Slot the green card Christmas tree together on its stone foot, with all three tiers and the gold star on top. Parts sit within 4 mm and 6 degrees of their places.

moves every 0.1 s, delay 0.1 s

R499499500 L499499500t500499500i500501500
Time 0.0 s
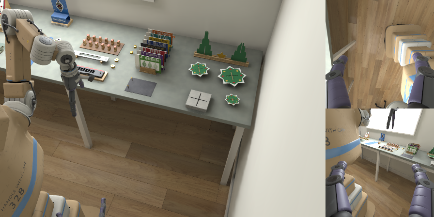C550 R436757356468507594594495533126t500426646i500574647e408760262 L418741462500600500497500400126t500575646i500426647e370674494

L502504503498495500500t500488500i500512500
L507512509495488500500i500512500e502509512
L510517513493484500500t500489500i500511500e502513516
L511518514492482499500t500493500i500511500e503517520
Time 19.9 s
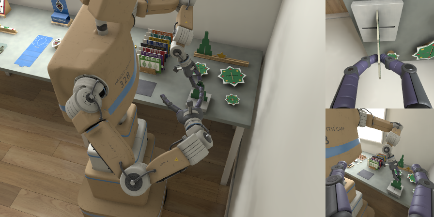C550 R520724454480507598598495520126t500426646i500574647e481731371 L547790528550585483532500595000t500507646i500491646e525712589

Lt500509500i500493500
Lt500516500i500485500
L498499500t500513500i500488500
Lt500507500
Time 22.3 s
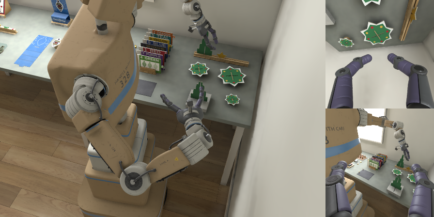C550 R520724455480507598598495521126t500426646i500574647e481731371 L566768582554583486532495595030t500524646i500477646e488700625

L486496548502498510500
L486496546502498510500
L486497543503498509500
L488498536503498507500
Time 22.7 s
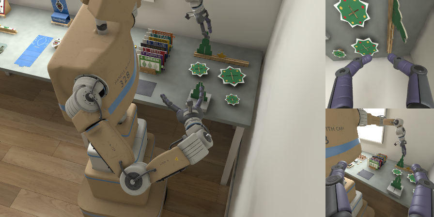C550 R520724455480507598598495520126t500426646i500574647e481731371 L560767603542590490530497595030t500524646i500477646e481699628

L489498529502498506500
L492497523501498505500
L494497516501499504500
L496498507
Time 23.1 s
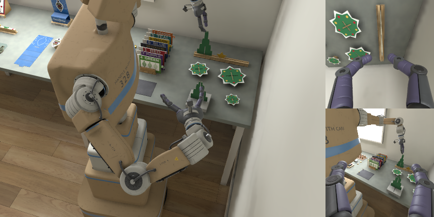C550 R520724455480507598598495520126t500426646i500574647e481731371 L556767615534594492528498596030t500524646i500477646e479699628

hold
hold
hold
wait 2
L500498498
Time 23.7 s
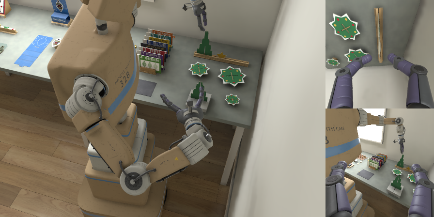C550 R520724455480507598598495520126t500426646i500574647e481731371 L556767616533594493528497596030t500524646i500477646e480699628

hold
hold
hold
L502507499t500495500i500504500
L505516498
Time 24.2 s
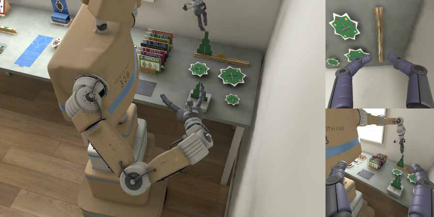C550 R520724455480507598598495520126t500426646i500574647e481731371 L556767616533594493528497596030t500524646i500477646e480699628

L506518498501500499500t500495500i500504500
L505516498t500497500i500504500
L503512498t500499500i500502500
L502508498t500495498i500508497
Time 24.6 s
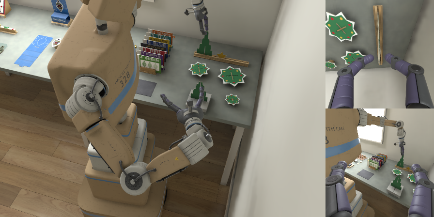C550 R520724455480507598598495520126t500426646i500574647e481731371 L559774616534594494528497596020t500518646i500481646e482700627

L501503499t500498499i500503499
L499500499t500494498i500509497
Lt500500501i500500501
Lt500495499i500507498
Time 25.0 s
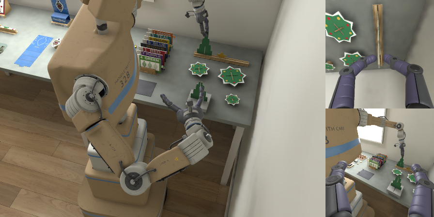C550 R520724455480507598598495520126t500426646i500574647e481731371 L560777615534594493528497596011t500514645i500487645e483701627

Lt500499502i500500503
Lt500498501i500500502
Lt500498501i500500502
Lt500496500i500504500
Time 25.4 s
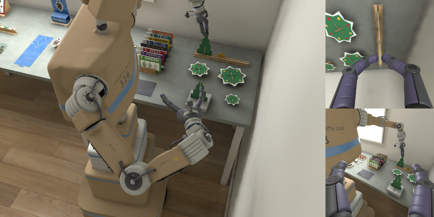C550 R520724455480507598598495520126t500426646i500574647e481731371 L559777615534594494528496596006t500511646i500489646e483701627

Lt500496500
Lt500496500i500505500
Lt500498499i500504498
Lt500494497i500511495
Lt500489494i500517491
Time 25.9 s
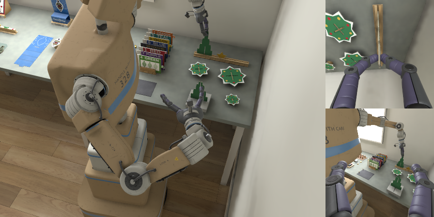C550 R520724455480507598598495521126t500426646i500574647e481731371 L559777615534594494528496596000t500508646i500492647e483701627

Lt500488494i500518491
Lt500488494
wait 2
L499487499
L499476497500501500500
L497472487500506500500
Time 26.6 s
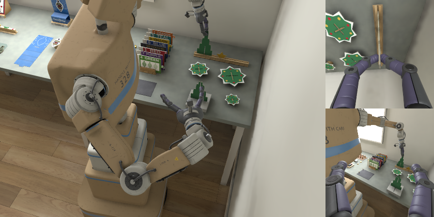C550 R520724455480507598598495521126t500426646i500574647e481731371 L560776615534594493528496596000t500507645i500493646e483700627

L496474475500513501500
L495477468500517501500
L494480465499519501500
L494482465499519501500
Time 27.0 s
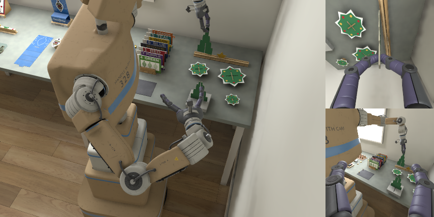C550 R520724455480507598598495521126t500426646i500574647e481731371 L559766608533594489540497592000t500507645i500493646e484699627

L494481464499520501500
L494481464500519501500
L495481464500519501500e516489492
L495481463499520501500e517483490
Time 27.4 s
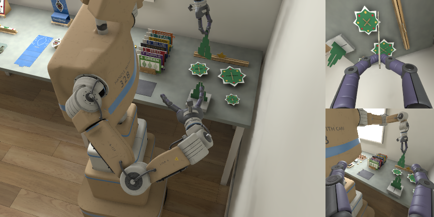C550 R520724455480507598598495521126t500426646i500574647e481731371 L556758592526594479566498575000t500507645i500493646e489697625

L494480464499520501500e517484490
L493481464499520501500e518485488
L494481464499520501500e519483486
L495481464499519501500e518479485
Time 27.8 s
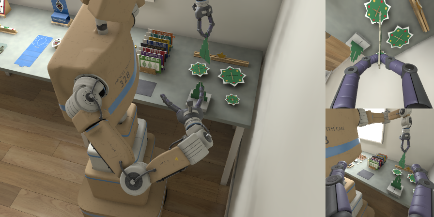C550 R520724455480507598598495521126t500426646i500574647e481731371 L554751576518594472585499552000t500507645i500493646e496691621

L494481464500519501500e517475483
L494481464500520501500e517475481
L494481464499519501500e516475479
L495481464499519501500e515473476
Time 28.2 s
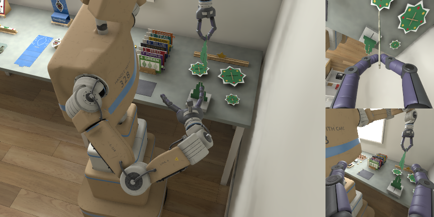C550 R520724455480507598598495521126t500426646i500574647e481731371 L552743561508595469597500526000t500507645i500493646e503681614

L494481465499519500500e513472474
L494481464499520500500e512472472
L494482464499520501500e513475469
L495485464499519501500e515482467
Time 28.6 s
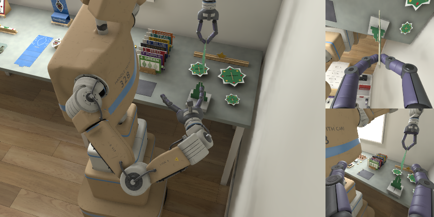C550 R520724455480507598598495521126t500426646i500574647e481731371 L550736546498594467600501497000t500507645i500493646e508669604

L494489463499518501500e515487467
L494499467499515500500
L495509475499511500500
L497514486
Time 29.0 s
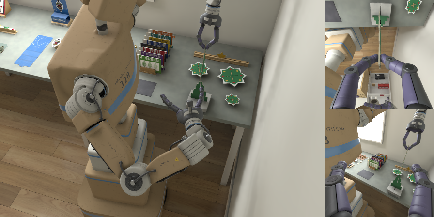C550 R520724454480507598598495521126t500426646i500574647e481731371 L548732531488594468596502472000t500507645i500493646e513663591

L498513495
L498508499
hold
hold
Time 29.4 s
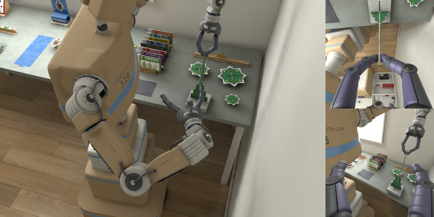C550 R520724454480507598598495520126t500426646i500574647e481731371 L547737527487594468594502467000t500507645i500493646e516665589

hold
hold
hold
L499499501
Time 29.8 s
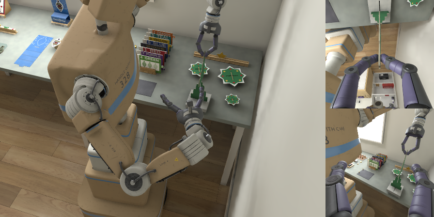C550 R520724454480507598598495520126t500426646i500574647e481731371 L547738527487594468595502468000t500507645i500493646e516666589

hold
L498499501
hold
hold
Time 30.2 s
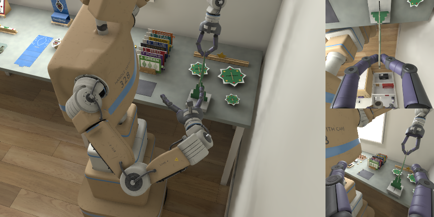C550 R520724454480507598598495520126t500426646i500574647e481731371 L547738527487594468595502468000t500507645i500493646e516666589

L499501500
L499503501
L498505501
L498508501
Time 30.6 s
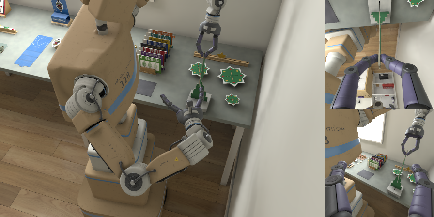C550 R520724454480507598598495520126t500426646i500574647e481731371 L547739527487594468595502468000t500507645i500493646e516666590

L499514500
L499521501
L499526501
L499527501
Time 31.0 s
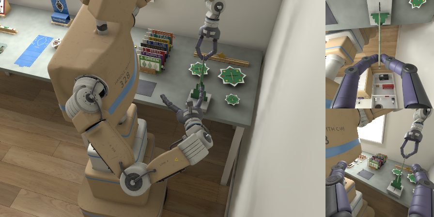C550 R520724454480507598598495520126t500426646i500574647e481731371 L547745527487594468595502468000t500507645i500493646e518670590

L499524501
L499516501
L498509501
L498504501
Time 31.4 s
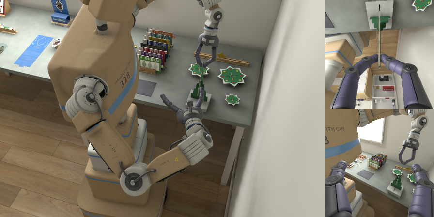C550 R520724454480507598598495520126t500426646i500574647e481731371 L547755528487594468595502467000t500507645i500493646e520675591

L499501500
hold
hold
hold
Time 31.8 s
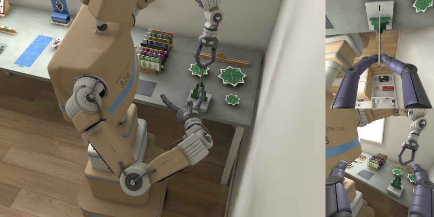C550 R520724454480507598598495520126t500426646i500574647e481731371 L547757528487594468595502468000t500507645i500493646e520676591

L499500501
L499501502
L499503502
L499505501
hold
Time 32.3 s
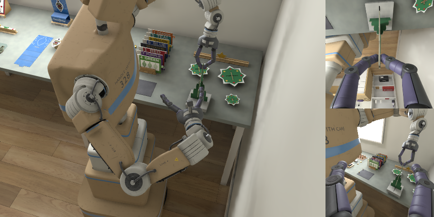C550 R520724454480507598598495520126t500426646i500574647e481731371 L547758528487594468595502468000t500507645i500493646e520677591

L499500500
hold
hold
L499505500
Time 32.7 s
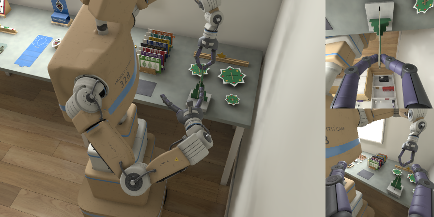C550 R520724454480507598598495520126t500426646i500574647e481731371 L547759528487594468595502468000t500507645i500493646e521677591

L499512500501500500500
L499518500
L499521500
L498520500
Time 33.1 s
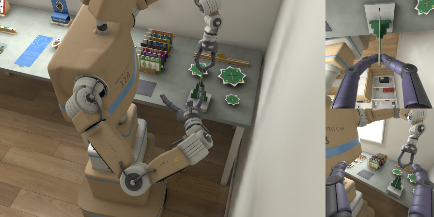C550 R520724454480507598598495520126t500426646i500574647e481731371 L548764528487594469595503467000t500507645i500493646e522680590

L498515501
L498510501
L499506500
L499505500
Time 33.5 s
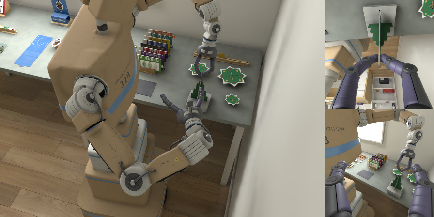C550 R520724454480507598598495520126t500426646i500574647e481731371 L547771528487594469595503467000t500507645i500493646e523684590

L499505500
L499507500
L499507500
L499506500
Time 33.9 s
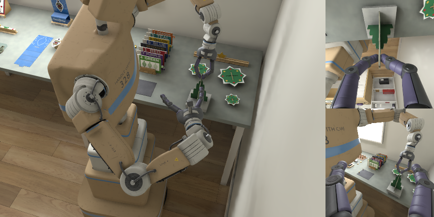C550 R520724454480507598598495520126t500426646i500574647e481731371 L548774528487594469595503467000t500507645i500493646e524686590

L499504500
hold
hold
hold
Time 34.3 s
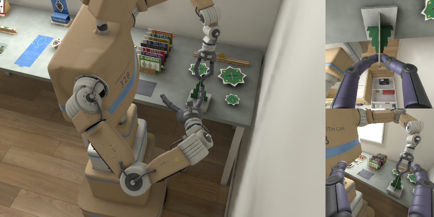C550 R520724454480507598598495520126t500426646i500574647e481731371 L548777528487594469595503467000t500508646i500492646e524687589

Lt500494497i500509496
Lt500499500i500501500
Lt500502500i500498500
Lt500504500i500496500
Lt500511500i500490500
Lt500523500i500478500
Lt500526501i500469500
Lt500534500i500463500
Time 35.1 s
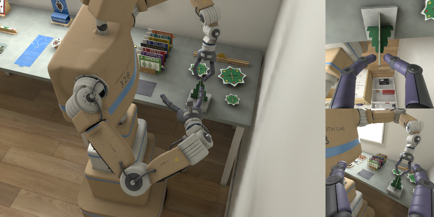C550 R520724454480507598598495520126t500426646i500574647e481731371 L548777528487594469595503467013t500516646i500486646e524687589

Lt500537500i500461500
Lt500533500i500465499
Lt500522499i500478499
Lt500509499
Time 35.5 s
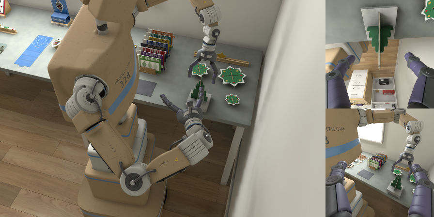C550 R520724454480507598598495520126t500426646i500574647e481731371 L548777528487594469595503467112t500564647i500436648e524687589

Lt500504499
hold
Lt500501500
hold
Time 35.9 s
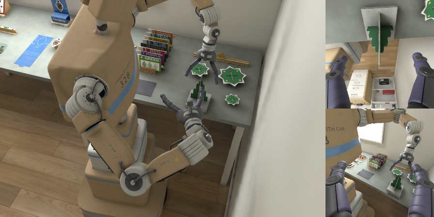C550 R520724454480507598598495520126t500426646i500574647e481731371 L548777528487594469595503467126t500575646i500426647e524687589

L499494500
L499484500
L502482504499496500500
L507490510498490499500
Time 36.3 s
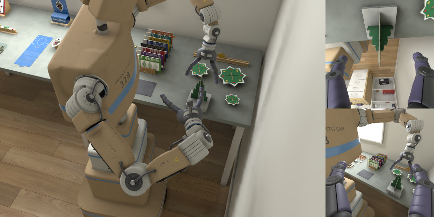C550 R520724454480507598598495520126t500426646i500574647e481731371 L548774528487594469595503468126t500575646i500426647e524686590

L511502516498485499500
L514509518498482499500
L515512519498481498500
L515513518497482498500
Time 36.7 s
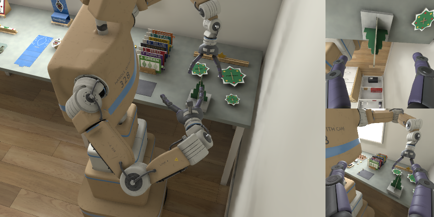C550 R520724454480507598598495520126t500426646i500574647e481731371 L553774534494593464599501487126t500575646i500426647e521688596

L514514518497482498500
L515513518498481498500
L515512517498481498500
L515513517498482498500
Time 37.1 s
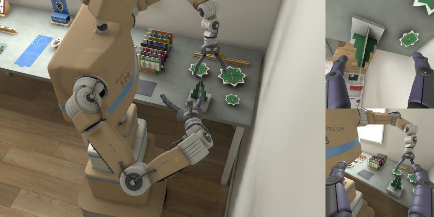C550 R520724455480507598598495520126t500426646i500574647e481731371 L560780541507592461599498514126t500575646i500426647e517693603

L514513518498482498500
L515513518498481497500e495509507
L515513517497481497500e495509506
L514513517497482498500
